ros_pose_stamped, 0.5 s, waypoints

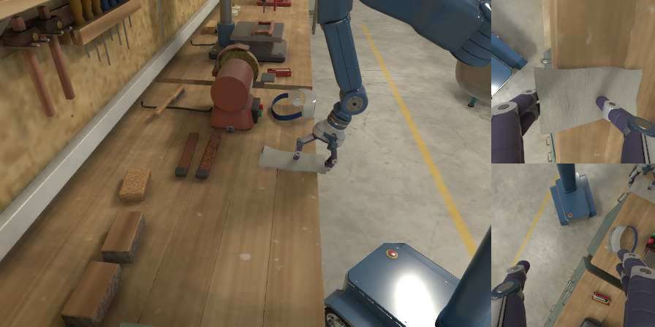R 621 -93 1230, -25 0 -97, 23 97 -6, 126, tips 0 -75 146, 12 74 147, -12 74 147. L 387 335 856, 27 26 -93, 67 64 38, 69, tips 0 43 146, 12 -43 147, -12 -43 147. Camera -186 1029 1491, 64 -49 -59, -61 -79 0
right_pose: {position: {x: 0.6211, y: -0.0931, z: 1.2296}, orientation: {x: -0.119, y: -0.985, z: 0.016, w: 0.126}}
right_gripper: {position: 0.1261}
right_thumb: {thumb_x: 0.0000, thumb_y: -0.0750, thumb_z: 0.1455}
right_index: {index_x: 0.0115, index_y: 0.0738, index_z: 0.1467}
right_middle: {middle_x: -0.0115, middle_y: 0.0738, middle_z: 0.1467}
left_pose: {position: {x: 0.3870, y: 0.3352, z: 0.8556}, orientation: {x: 0.385, y: 0.902, z: 0.177, w: 0.076}}
left_gripper: {position: 0.0693}
left_thumb: {thumb_x: 0.0000, thumb_y: 0.0432, thumb_z: 0.1457}
left_index: {index_x: 0.0115, index_y: -0.0434, index_z: 0.1469}
left_middle: {middle_x: -0.0115, middle_y: -0.0429, middle_z: 0.1468}

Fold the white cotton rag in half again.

right_pose: {position: {x: 0.6211, y: -0.0932, z: 1.2297}, orientation: {x: -0.119, y: -0.985, z: 0.017, w: 0.127}}
right_thumb: {thumb_x: 0.0000, thumb_y: -0.0749, thumb_z: 0.1456}
right_index: {index_x: 0.0115, index_y: 0.0736, index_z: 0.1468}
right_middle: {middle_x: -0.0115, middle_y: 0.0736, middle_z: 0.1468}
left_pose: {position: {x: 0.3856, y: 0.3340, z: 0.8779}, orientation: {x: 0.387, y: 0.904, z: 0.167, w: 0.070}}
left_gripper: {position: 0.0525}
left_thumb: {thumb_x: 0.0000, thumb_y: 0.0327, thumb_z: 0.1450}
left_index: {index_x: 0.0115, index_y: -0.0339, index_z: 0.1464}
left_middle: {middle_x: -0.0115, middle_y: -0.0334, middle_z: 0.1463}
